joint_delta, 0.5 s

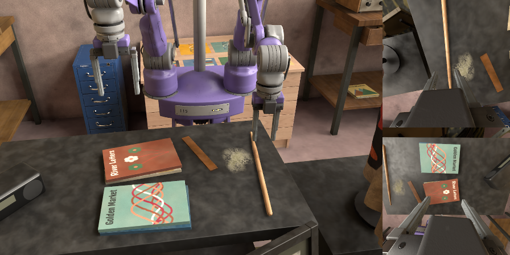R joints 7 28 60 1 82 -7, 538 -243 288, 0 0 -100, 0 -100 0, 80. L joints -3 20 98 0 81 0, 512 150 108, 0 0 -100, -5 -100 0, 42. Torso joints 277. Camera 1355 -79 686, -84 2 -54, 4 100 -3

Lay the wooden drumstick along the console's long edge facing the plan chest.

L492570587499500503500
